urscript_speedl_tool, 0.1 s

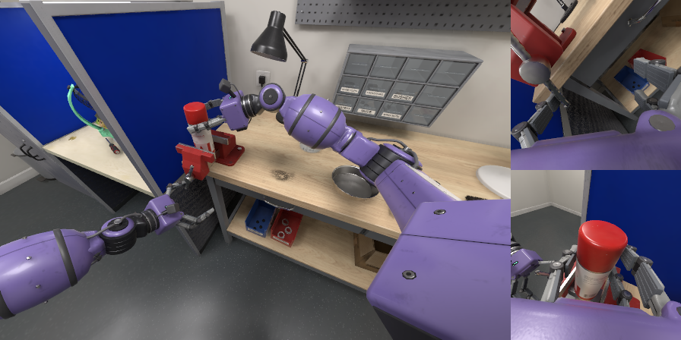R -183 277 494, -94 34 9, 9 0 100, 64. L -209 510 371, 52 41 75, 60 46 -66, 128. Camera 1372, 0 70 71, 100 0 0

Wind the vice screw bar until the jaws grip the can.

speedl(in_tool([-0.032, 0.001, 0.014, 0.00, 0.00, 0.00]), a=5) # right
rq_move(140) # right
speedl(in_tool([0.000, 0.000, 0.000, 0.00, 0.00, 0.00]), a=5) # left
rq_move(0) # left
